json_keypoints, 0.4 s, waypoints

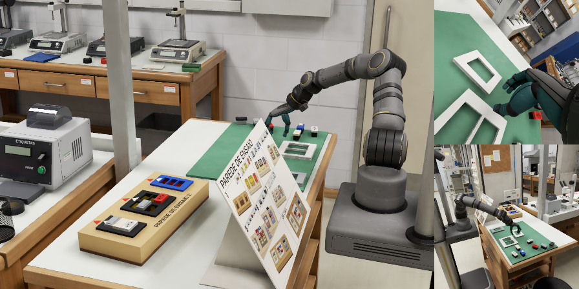R 431 -359 74, 0 0 -100, 100 0 0, 36, tips 12 15 104, 18 64 105, 3 64 105. Base. Camera 17 1475 793, 30 -87 -38, -95 -33 0
{"arm": {"points": [430.6, -358.8, 193.8, 403.1, -359.3, 73.6, 459.3, -359.2, 73.9], "thumb": [12.3, 15.1, 104.4], "index": [17.8, 64.1, 105.0], "middle": [3.4, 63.7, 104.8]}, "base": [0.0, 0.0, 0.000]}

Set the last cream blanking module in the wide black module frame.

{"arm": {"points": [386.7, -487.5, 183.2, 358.6, -489.1, 63.2, 414.9, -488.5, 63.2], "thumb": [12.5, 15.2, 104.3], "index": [17.8, 64.0, 105.0], "middle": [3.5, 64.0, 104.6]}, "base": [0.0, -0.3, 0.000]}
